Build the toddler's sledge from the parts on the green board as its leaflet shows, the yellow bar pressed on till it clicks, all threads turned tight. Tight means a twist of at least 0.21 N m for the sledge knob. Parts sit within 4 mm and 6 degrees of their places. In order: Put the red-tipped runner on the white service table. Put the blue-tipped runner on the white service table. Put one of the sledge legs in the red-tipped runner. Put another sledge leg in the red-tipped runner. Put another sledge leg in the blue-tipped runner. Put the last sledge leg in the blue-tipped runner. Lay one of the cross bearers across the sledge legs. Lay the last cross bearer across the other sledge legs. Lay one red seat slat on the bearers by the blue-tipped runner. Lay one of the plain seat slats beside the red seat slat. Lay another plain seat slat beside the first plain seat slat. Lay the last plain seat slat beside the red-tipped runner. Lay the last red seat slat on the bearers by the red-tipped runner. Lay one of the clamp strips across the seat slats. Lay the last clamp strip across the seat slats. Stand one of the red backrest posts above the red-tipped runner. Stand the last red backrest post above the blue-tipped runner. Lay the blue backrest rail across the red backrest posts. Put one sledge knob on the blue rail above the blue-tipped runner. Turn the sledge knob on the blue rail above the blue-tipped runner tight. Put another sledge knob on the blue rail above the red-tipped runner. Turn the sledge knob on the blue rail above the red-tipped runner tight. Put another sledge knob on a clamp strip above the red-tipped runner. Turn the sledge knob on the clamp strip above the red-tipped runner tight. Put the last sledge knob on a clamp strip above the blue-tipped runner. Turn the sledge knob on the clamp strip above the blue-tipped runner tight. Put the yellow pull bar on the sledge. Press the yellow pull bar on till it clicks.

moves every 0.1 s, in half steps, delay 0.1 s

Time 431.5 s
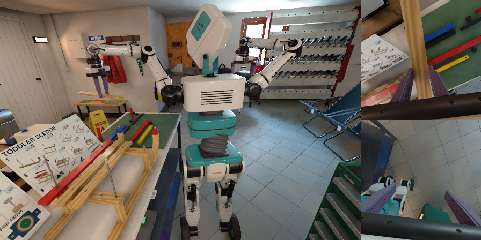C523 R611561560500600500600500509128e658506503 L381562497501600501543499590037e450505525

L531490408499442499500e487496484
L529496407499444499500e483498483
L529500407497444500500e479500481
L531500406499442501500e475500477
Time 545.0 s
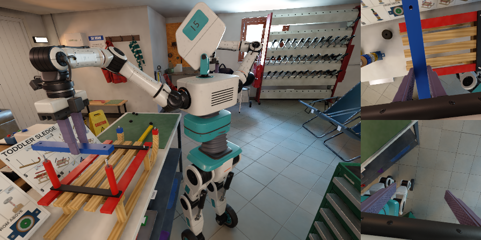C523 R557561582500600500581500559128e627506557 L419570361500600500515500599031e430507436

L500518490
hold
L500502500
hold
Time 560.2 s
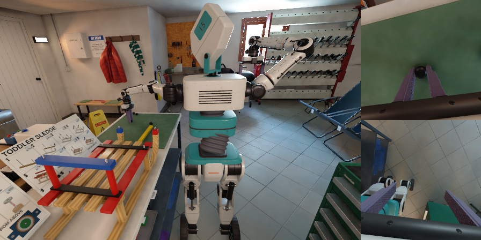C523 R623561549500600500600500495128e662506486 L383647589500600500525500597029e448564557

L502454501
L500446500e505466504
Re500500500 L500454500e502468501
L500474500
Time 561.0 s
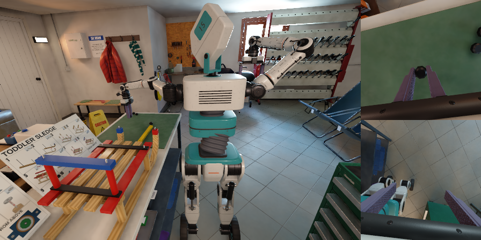C523 R623561549500600500600500495128e662506486 L383635590500600500525500597029e450556558

L488470463500464500500
L488460450500452500500
L485456443500446500500
L483452439500444500500e502466497
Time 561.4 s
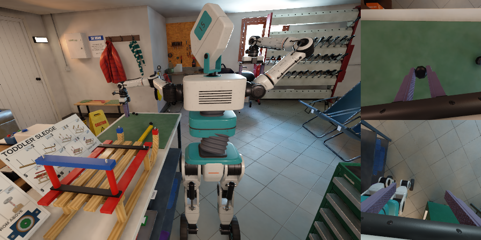C523 R623561549500600500600500495128e662506486 L380627579500600500490500600029e451551558

L482452438498444499500e493468492
L482454438497444500500e493474492
L482454438497444500500e492476491
L483454439500444500500e490476490
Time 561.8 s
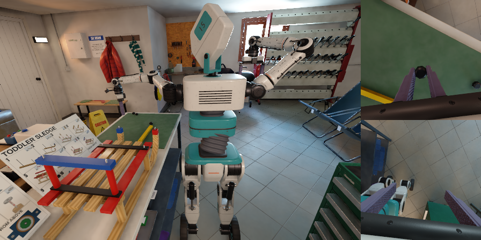C523 R623561549500600500600500495128e662506486 L376617566500600500449500586029e450545557

L483454439500444500500e489478489
L483454439500444500500e484482488
L482454441498444499500e482480484
L481454440498444499500
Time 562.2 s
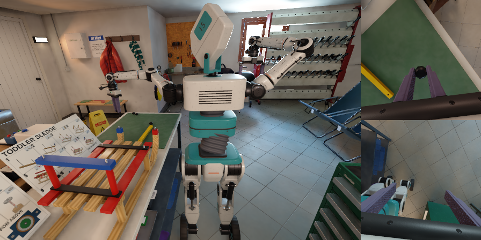C523 R623561549500600500600500495128e662506486 L372607554500600500420500560029e448541555

L483454439500444500500
L483454439500442500500
L482452441499442502500
L482454441499444502500
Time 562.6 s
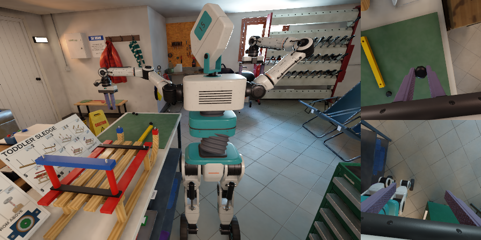C523 R623561549500600500600500495128e662506486 L368597540500600500402500519029e443537551

L483454439500444500500e473478472
L483454439500444500500e472476468
L482454438498444499500
L482454441500444500500
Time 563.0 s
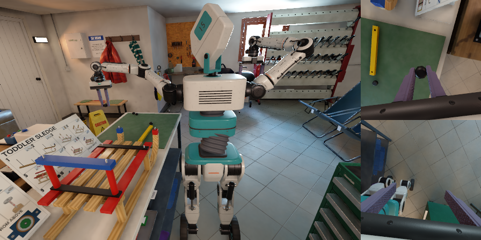C523 R623561549500600500600500495128e662506486 L364586527500600500403500476029e437532545

L482454441500444500500
L483454439500444500500
L483454439499444502500e477470455
L483454439499444502500e481462450
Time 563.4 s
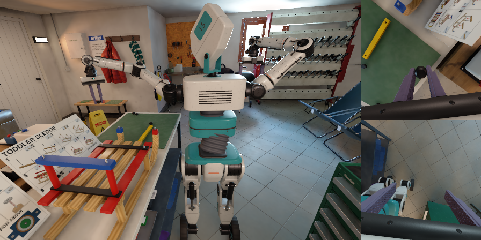C523 R623561549500600500600500495128e662506486 L361576513500600500423500437029e430529536

L482454441499446502500e477470447
L485462451500454500500e482476451
L489472461500464500500e489478459
L493484480499480502500e497486478
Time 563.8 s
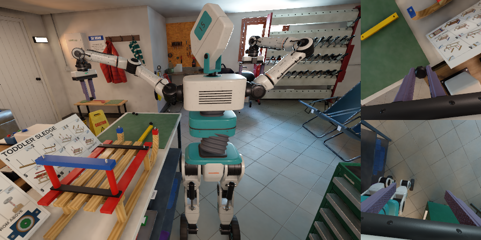C523 R622561549500600500600500495128e662506486 L357567501500600500452501412029e426522524

hold
hold
L500500500500500500500
B500500501
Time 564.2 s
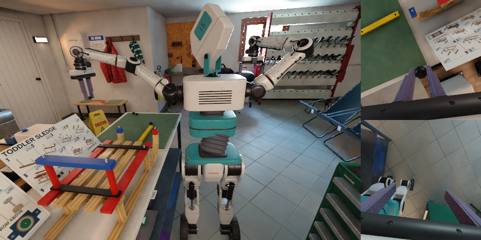C523 R623561549500600500600500495128e661506486 L356565500500600500457499410029e425521521

B500500507
B500500517
B500500530
R497500500 L498502499 B500500541
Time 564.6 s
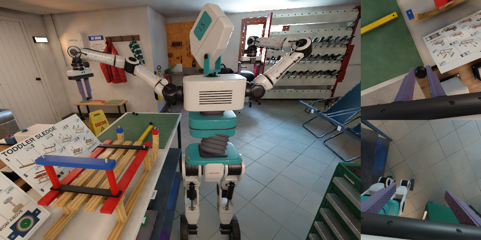C523 R620561552500600500600500499128e661506489 L356565493500600500460500408029e424520518

L500502497 B500500551
L500500497 B500500560
B500500567
B500500571
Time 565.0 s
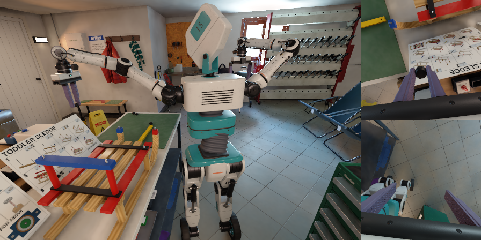C523 R603561565500600500598500518128e655506513 L356565455500600500479500402029e417520492

R498500501 B500500574
L500500497 B500500575
R500500500 B500500573
L500500500 B500500569
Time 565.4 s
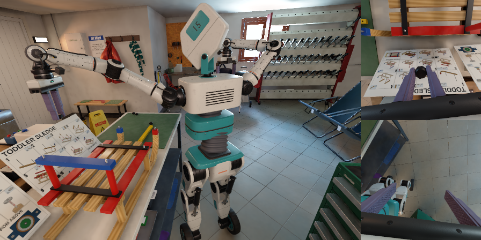C523 R582561576500600500593500538128e646506532 L363565417500600500499500400029e416520470

B500500563
B500500556
B500500546
R502500499 L499500503 B500500536
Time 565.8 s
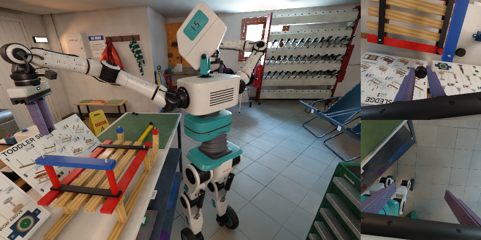C523 R562561581500600500584500555128e632506551 L377566384500600500518500402029e419520444

B500500525
B500500512
R502500501 L499500502
hold
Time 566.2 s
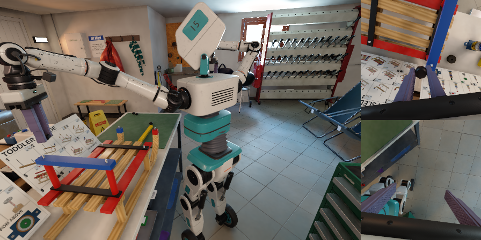C523 R556561582500600500580500560128e626506558 L382566374500600500524500403029e421521435

hold
L500500500
hold
hold
L503510477500502500500
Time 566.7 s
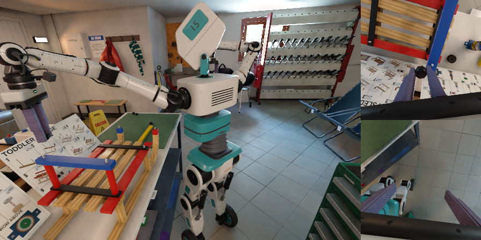C523 R556561582500600500580500560128e626506558 L382566375500600500524500403029e421521435

L506522455
L505526458500502500500
L501522471
L503518485
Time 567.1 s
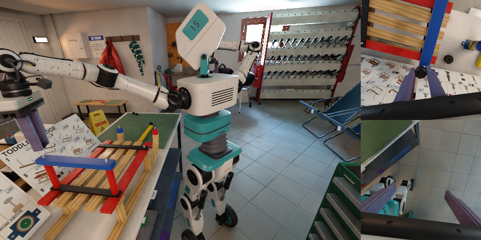C523 R556561582500600500580500560128e626506558 L383570367500600500523500403029e421523429

L502518491
L501512496
L500506498
hold
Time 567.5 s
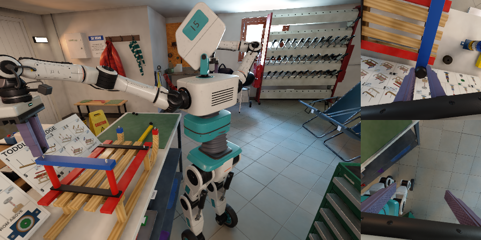C523 R556561582500600500580500560128e626506558 L383573365500600499523499403029e421524428

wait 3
L500500500
L500504500
L500508500
L500510500
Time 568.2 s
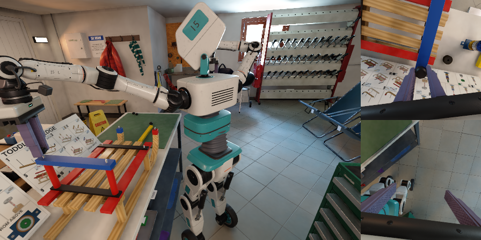C523 R556561582500600500580500560128e626506558 L383574365500600499523499403029e421525428

L500510500
L500510500
L500514500
L500512500
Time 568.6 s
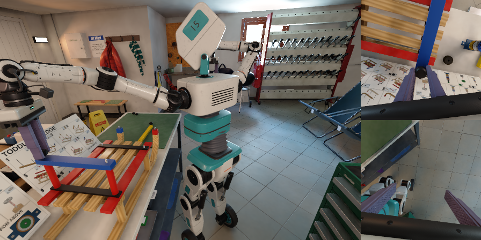C523 R556561582500600500580500560128e626506558 L383576365500600499522499403029e420526429

hold
L498506499
hold
hold
L498504499500516500500
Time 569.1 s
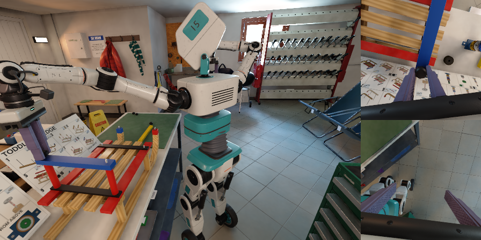C523 R556561582500600500580500560128e626506558 L383577365500600500523500403029e420526429

L498504499500536500500e504492501
L498504499500566500500
L498504500500592500500
L498504500500602500500e507488503
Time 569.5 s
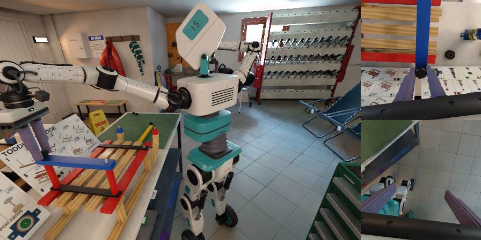C523 R556561582500600500580500560128e626506558 L383577365500600500494500400029e420525429

L498504500500604500500
L498504500500604500500e510484500
L498504500500604500500
L498504500500604500500
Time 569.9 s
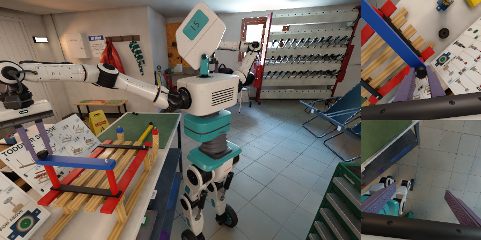C523 R556561582500600500580500560128e626506558 L383577365500600500425500433029e422522428

L498504500500606500500e512484499
L500504502500606500500
L500504502500604500500
L499504502500604500500
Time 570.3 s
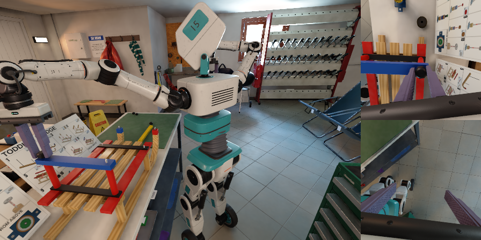C523 R556561582500600500580500560128e626506558 L383577365500600500400500507029e424519428

L499504502500604500500
L500504502500604500500
L500504502500604500500e501498504
L500504502500604500500
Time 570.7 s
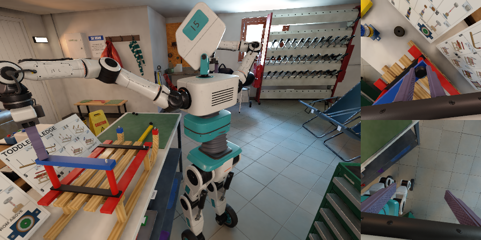C523 R556561582500600500580500560128e626506558 L383577365500600500435500576029e426517427

L500504500500606500500e499502504
L500504500500606500500
L500504500498604500500e497502505
L500504500498604500500
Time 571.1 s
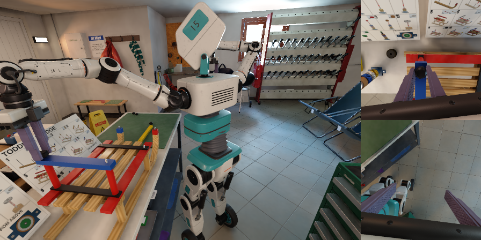C523 R556561582500600500580500560128e626506558 L383577365500600500510500600029e426517427

L500504500500604500500e499500502
L500504498500604500500
L500504498498604500500e499500504
L501504498498604500500
